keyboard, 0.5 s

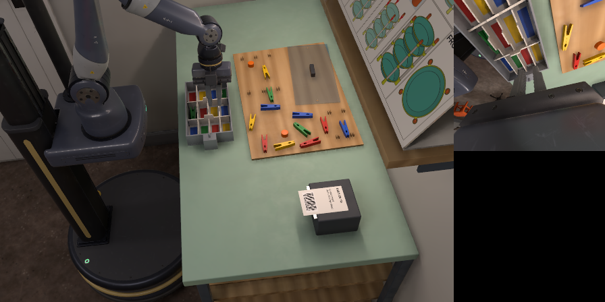R -115 966 984, 0 97 -24, 100 0 -2, 17. Base. Camera 1922, -6 77 63, 100 8 0

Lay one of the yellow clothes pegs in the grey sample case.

> d88 f33 s32 i12 e7 l1
